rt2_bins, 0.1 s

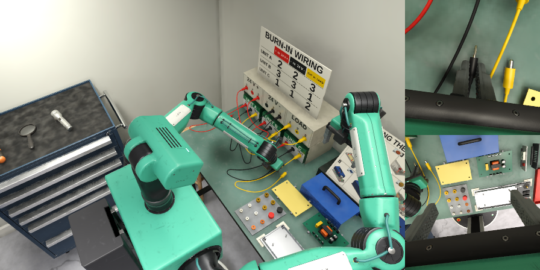R 644 -96 1216, 0 0 -100, 0 -100 0, 110. L 649 170 815, 40 6 -91, 15 -99 0, 11. Base. Camera 1 -417 2004, 29 60 -75, 86 -50 -7

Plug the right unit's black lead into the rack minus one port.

0 128 128 128 128 128 128 0 128 128 128 128 128 128 239 128 128 128
